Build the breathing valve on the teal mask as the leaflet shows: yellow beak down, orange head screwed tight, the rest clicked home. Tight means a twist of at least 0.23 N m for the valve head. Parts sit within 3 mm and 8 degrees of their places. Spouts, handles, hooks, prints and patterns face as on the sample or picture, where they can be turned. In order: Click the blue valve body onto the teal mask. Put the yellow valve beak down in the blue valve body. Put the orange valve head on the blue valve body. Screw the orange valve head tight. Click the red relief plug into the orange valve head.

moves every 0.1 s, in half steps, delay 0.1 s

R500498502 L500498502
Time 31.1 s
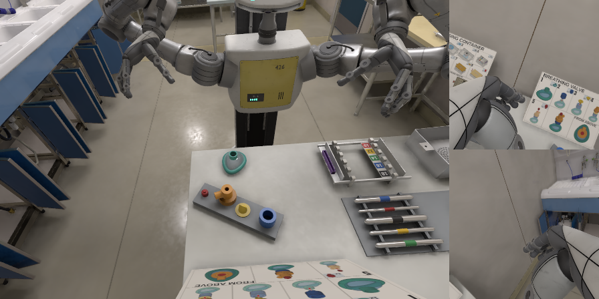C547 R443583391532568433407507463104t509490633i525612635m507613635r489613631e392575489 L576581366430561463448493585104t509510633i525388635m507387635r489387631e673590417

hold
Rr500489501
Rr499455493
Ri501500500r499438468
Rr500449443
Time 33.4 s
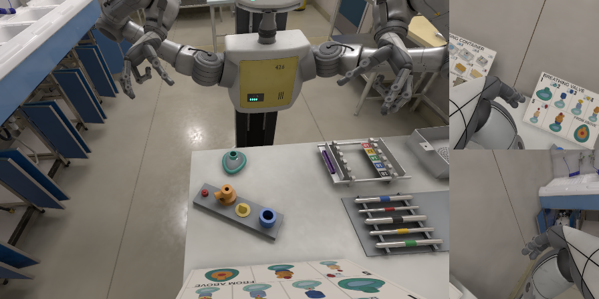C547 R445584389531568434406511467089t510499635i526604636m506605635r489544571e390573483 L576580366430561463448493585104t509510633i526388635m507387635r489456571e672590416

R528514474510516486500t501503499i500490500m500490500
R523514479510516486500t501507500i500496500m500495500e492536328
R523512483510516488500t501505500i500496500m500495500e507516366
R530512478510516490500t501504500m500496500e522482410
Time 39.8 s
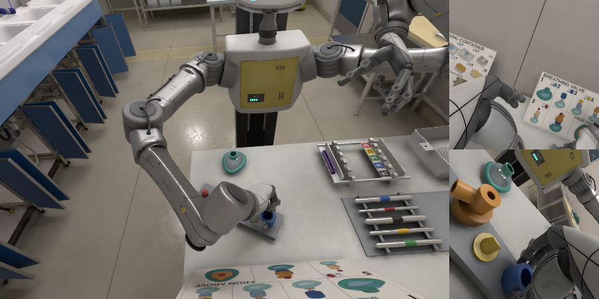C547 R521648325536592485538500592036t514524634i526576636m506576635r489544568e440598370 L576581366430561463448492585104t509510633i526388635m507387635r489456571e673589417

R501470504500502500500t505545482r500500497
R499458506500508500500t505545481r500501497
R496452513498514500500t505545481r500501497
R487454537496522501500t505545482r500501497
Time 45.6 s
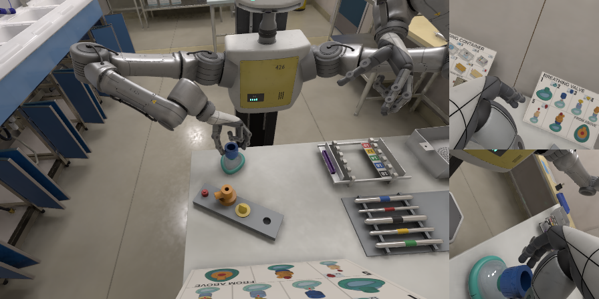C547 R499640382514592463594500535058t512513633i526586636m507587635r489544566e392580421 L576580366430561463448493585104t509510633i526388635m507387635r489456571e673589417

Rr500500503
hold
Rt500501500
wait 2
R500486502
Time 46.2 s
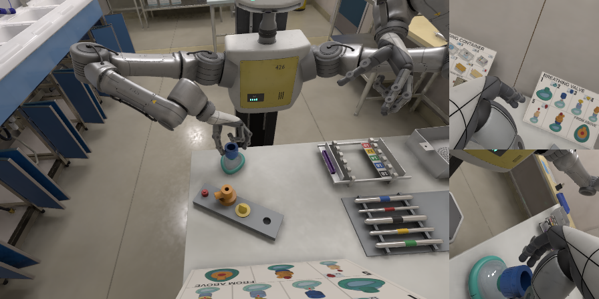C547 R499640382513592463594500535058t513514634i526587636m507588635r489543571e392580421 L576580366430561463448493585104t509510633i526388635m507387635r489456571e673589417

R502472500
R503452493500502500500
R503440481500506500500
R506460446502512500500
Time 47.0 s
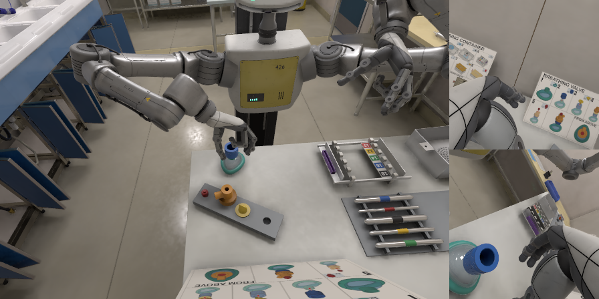C547 R501630364509594467598498522058t513514634i526587636m507588635r489543571e398578413 L576581366430561463448493585104t509510633i526388635m507387635r489456571e673589417

R511502417518532499500t501508500i500492500m500492500e539496446
R512498424518532499500t502510500i500495500m500490500
R511498429518532501500t501504500i500494500m500496500
R510504435520532500500t500503500i500495500m500496500
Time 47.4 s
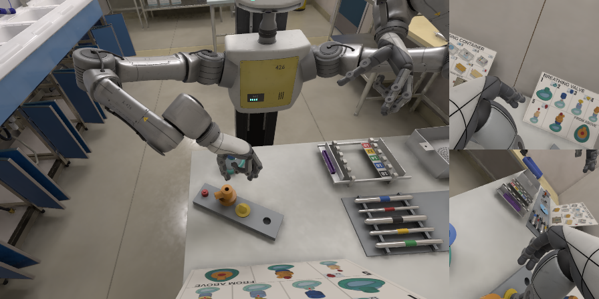C547 R503631346504598479600495498042t514522634i526580636m507580635r489543571e406576402 L576580366430561463448493585104t509510633i526388635m507387635r489456571e673589417

R512510443520530500500t500503500i500497500m500498500
R509522460518528501500t501517496i499492498m500491498r500500498
R506530478516524501500t500501500i500499500m500499500r500500501
R502524491510518500500r500500501
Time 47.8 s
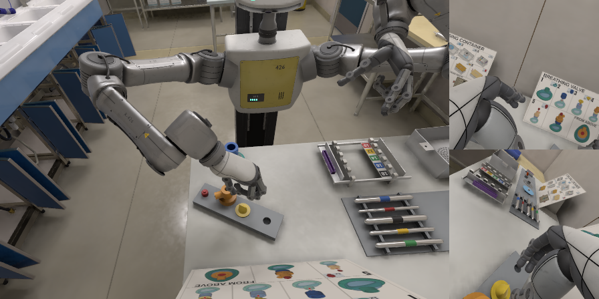C547 R505633335501600493598498478034t515526634i526576635m507576635r489543571e413576393 L576581366430561463448493585104t509510633i526388635m507387635r489456571e673589417

R500514498506512501500
R498506500
Ri500501500
R500500502
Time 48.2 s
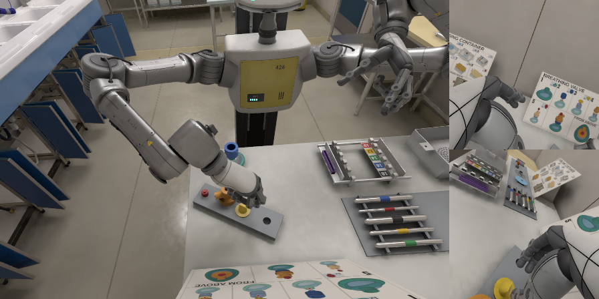C547 R505637333500600501594500467033t515526634i526575636m507575635r489543571e415576392 L576580366430561463448493585104t509510633i526388635m507387635r489456571e673589417

hold
R500500502
R498510502
R498524502498502500500
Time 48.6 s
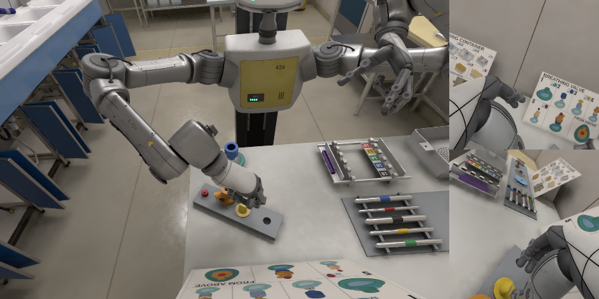C547 R505638333500600500594500467033t514526634i526576636m507575635r489543571e415576392 L576580366430561463448493585104t509510633i526388635m507387635r489456571e673589417

R500540502498504500500
R501548504500506500500t500502500i500498500m500499500
R501544504t501505500i500495500m500496500
R500532502t501505500i500495500
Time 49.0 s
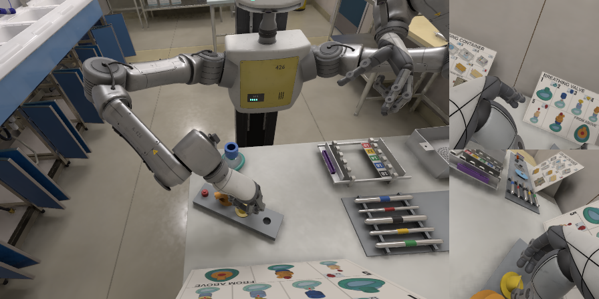C547 R505647333500600500593500464032t515527634i526574636m507575635r489543571e415579391 L576580366430561463448493585104t509510633i526388635m507387635r489456571e673589417

R500516502t501505500i500494500m500496500
Rt501504500i500494500m500496500
Rt501504500i500494500m500496500
Rt500498500i500494500m500496501
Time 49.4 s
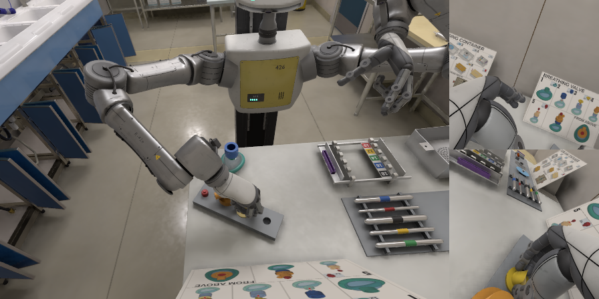C547 R506650333500600500593500464021t515532634i526568636m507570635r489543571e415581390 L576580366430561463448493585104t509510633i526388635m507387635r489456571e673589417

Ri500499500m500496501
Rm500495500
hold
Rt501507499i499495499m500498499
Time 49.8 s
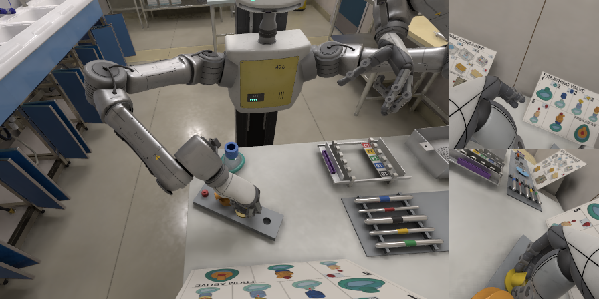C547 R506650333500600500593500464020t515529634i526565636m507565636r489543571e415581390 L576580366430561463448493585104t509510633i526388635m507387635r489456571e673589417

Rt501512497i499492498m500497498r500500497 Lt501496501i500502501m500502500
R498496502t501510498i499495499m500498499 L494498503500500502500t501493501i500506501m500505500
R498490502t501510498i499495499m500497499r500500497 L489496504501498506500t501491500i500509500m500508500
R500478502498500498500t501510498m500496498r500500497 L478494504504496509500t502490500i500508499m500510500
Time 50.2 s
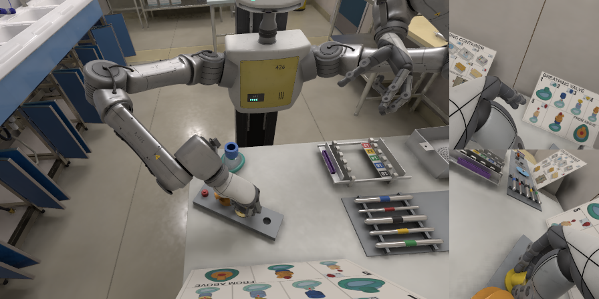C547 R505650333500600500593500464017t515531634i526564636m507565636r489543569e415581390 L575580366429560463448492585095t510504634i526394637m506391635r489456571e672589416

R498468502497500494500t501510498i499494498r500500497 L469494506505496513500t502490500m500510500
R494452503497496484500t501510498r500500497 L456492506505494517500t502490500i500505499m500511500
R493438505497492474500t501510497r500501497 L450492505504494522500t502490500i500507500m500511500
R489432508494488469500t501511497i499494498m499495498r500501497 L444492504502494524500t501496500i500510500m500505500
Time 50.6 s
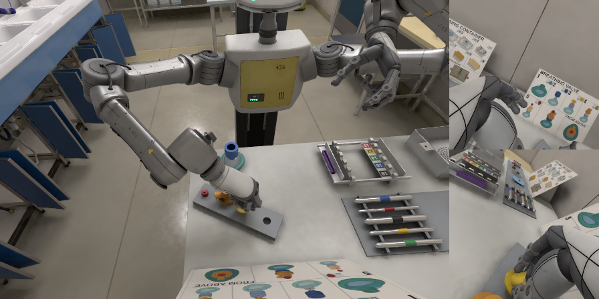C547 R505642333507600498594492466017t515531634i526564636m507565635r489544565e412580393 L568579367424553462446483583071t512491634i526402635m506405635r489456571e668588410

R488430512493488465500t501513497i499493498r500501497 L443494502502494524500t501497500i500506500m500505500
R485432517493488465500t501513496i498492497m499494497 L442494503500496522500t500498500i500505500
R481434520493488465500t501513497m500495498r500501498 L437496502498498523500t500497500i500501500
R480434522495488464500t501513497 L435494500496498523500t500501500i500501500
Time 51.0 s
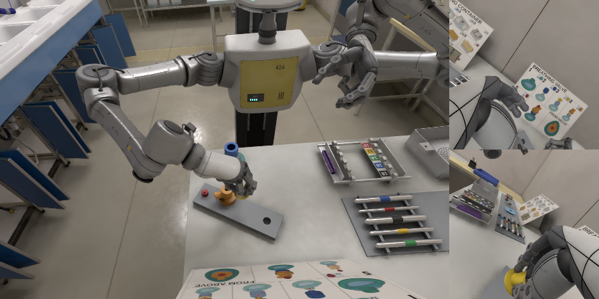C547 R503627335532595495591468475016t515532634i526564636m506564635r489545561e403587400 L555577367418540460447473580059t512487634i526411635m506411635r489456571e660586401

R478436522495488464500t501513496r500502499 L435496500494500523500t500498500i500502500m500502500
R478438524493488465500t501513496 L435498498492502522500t500499500m500501500
R479438526493488465500t501513496 L435500498490504522500t500499500i500501500
R479438526495488464500t501513497 L436500498490506520500
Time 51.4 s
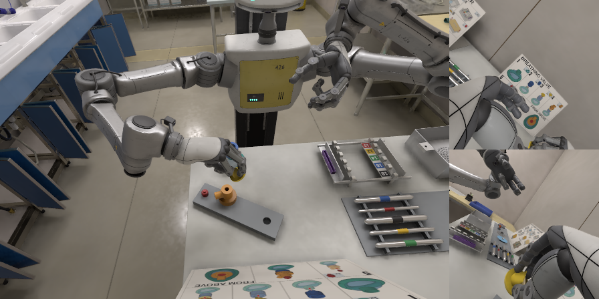C547 R499613340555583495582445484016t516532634i526564636m507565635r489547560e396594407 L540576366412524459453468582056t513485634i526413635m506413635r489456571e649587391

R478440524495488464500t500513497 L438500495487508519500t500501500
R479442526493488465500t500513497 L440500495487510519500
R481442528493488463500t500513496e489524516 L444500494487510517500
R481442528493486465500t500513496e490526512 L446502494485512515500
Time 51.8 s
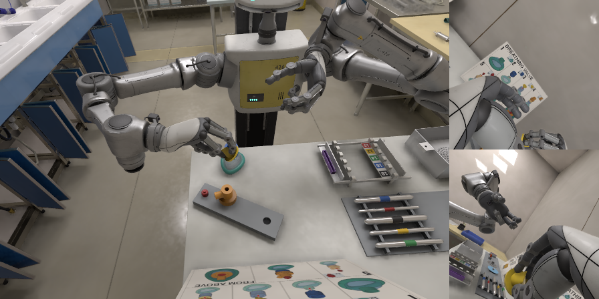C547 R495600345575566497566425494016t515532634i526564636m507565635r489547560e392600413 L526576364407508463463469588057t513486634i526412635m506413635r489456571e639591383

R481442528493486465500t500513496e493528507 L448500495484514513500
R481442528495488464500t500513497 L452500495484514513500
R483444530495488464500t500513497 L454500492486514513500
R484444532493488465500t500513497 L456498494486516511500
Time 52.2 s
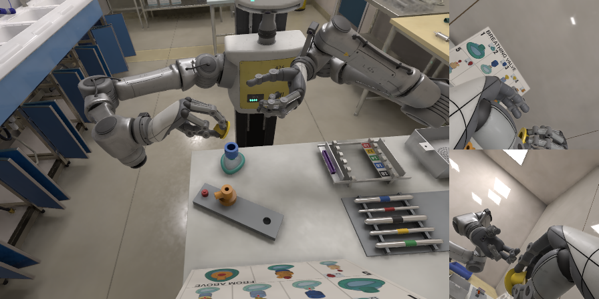C547 R491587351589545502545411502016t515532634i526564636m507565635r489547560e389605416 L514576363404495472474477594057t513486634i526412635m506413635r489456571e632599379

R484446532493488465500t500513496 L460498493485516509500
R485452529494488469500t500513496 L464496494485516509500
R489460527495490472500t500513496 L471496495489514506500
R494472522496492480500t500513497 L481496497493510505500
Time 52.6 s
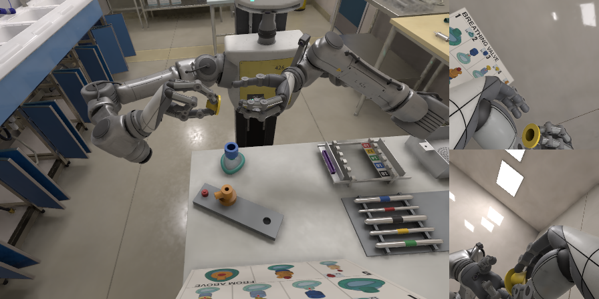C547 R487575357597523508523403510016t515532634i526564636m507565635r489547560e389610417 L505575362402487485487485598057t513486634i526412635m506413635r489456571e628607376

R497482517497494486500t500512497 L490496500494506503500
Rt500513497
Rt500513496
Rt500513496 L503498504
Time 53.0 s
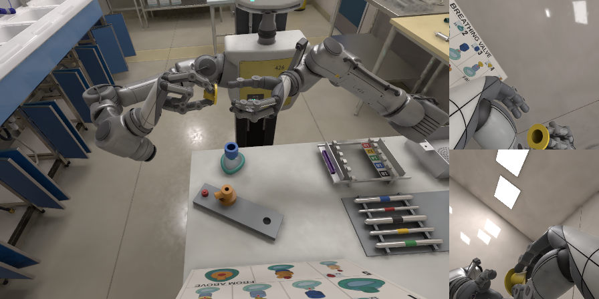C547 R486572360598515511514402512016t515532634i526564636m507565635r489547560e389613417 L502574361402485489491488599057t513486634i526412635m506413635r489456571e626610376

Rt500513496
Rt500513497
Rt499513497
R503498504t499513497 L503496504
R505498503t499513496 L505496505
Rt499513496
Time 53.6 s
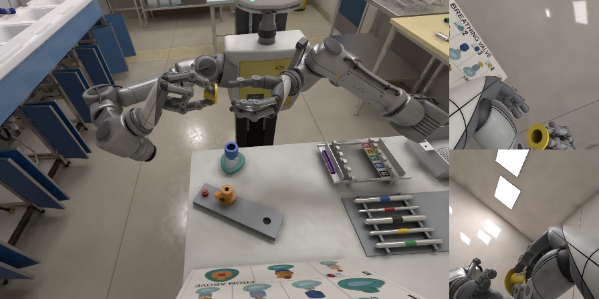C547 R486572360598515511514402512016t515532634i526564636m507565635r489547560e389613417 L502574361402485489491488599057t513486634i526412635m506413635r489456571e626610376

Rt499513496 L503498504
R503498504t499513496m500496498
Rt499513497i498491497
Rt499512497 L498498502500500502500
Rt499512497 L490498500499500504500
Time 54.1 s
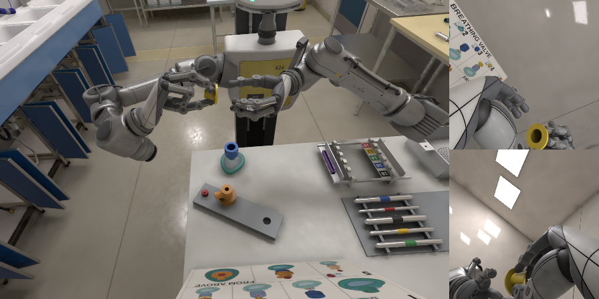C547 R487572360598515511514402512016t515532634i526564636m507565635r489547560e389613417 L502574362402485489491488599057t513486634i526412635m506413635r489456571e626609376

Rt499513497 L477500498499500504500
Rt499513497m500496499 L467500496499500506500
Rt499513496 L465496496499500506500
Rt499513496 L471496499
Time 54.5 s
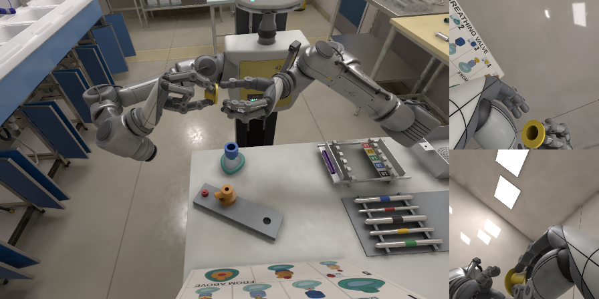C547 R486572360598515511514402512016t515532634i526564636m507565635r489547560e389613417 L497574361402481489492488599057t513486634i526412635m506413635r489456571e621612374

Rt499513496 L482496501t501497500i500503500m500504500
Rt499512496 L492496501t501495500i500505500m500505500
Rt499512497 Li500505500m500505500
Rt499513497 Lt501496500i500505500m500505500
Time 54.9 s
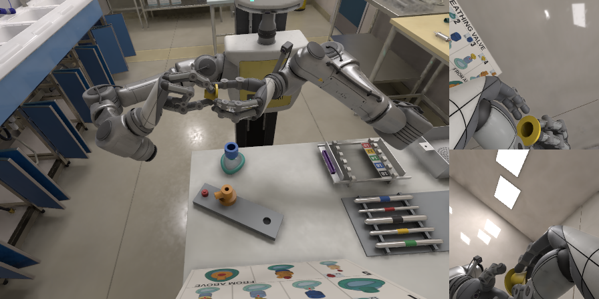C547 R487572360598515511514402512016t515532634i526564636m507564635r489547560e389613417 L493573360403480489492488599050t513483634i526416635m506417635r489456571e616613372

Rt498513497 Lt501496500i500505500m500505500
Rt498513496 Li500505500m501505500
Rt498513496 Lt501496500i500505500m501505500
Rt498513496 Lt500501500i500505500m500505500
